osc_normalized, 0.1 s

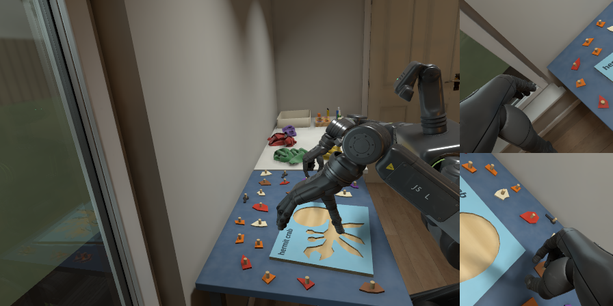R 421 -198 132, 0 0 -100, 98 18 0, 11, tips 15 28 124, 15 65 125, 6 43 74, -10 40 66, -21 39 60. L 420 420 282, 0 0 -100, -98 19 0, 96, tips 15 12 123, 21 -106 124, 4 -106 125, -13 -107 122, -28 -104 102. Base. Camera 407 981 639, 29 -91 -30, -96 -27 -11

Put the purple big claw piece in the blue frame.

[0.002, -0.021, -0.005, 0.000, 0.001, -0.028, 0.77, 0.000, 0.000, 0.000, 0.000, 0.000, 0.000, 0.000, 0.000, 0.000, 0.000, 0.000, 0.000, 0.000, 0.000, 0.000, 0.000, 0.000, 0.000, 0.000, 0.000, 0.000, -1.00, 0.000, 0.000, 0.000, 0.000, 0.000, 0.000, 0.000, 0.000, 0.000, 0.000, 0.000, 0.000, 0.000, 0.000, 0.000, 0.000, 0.000, 0.000]
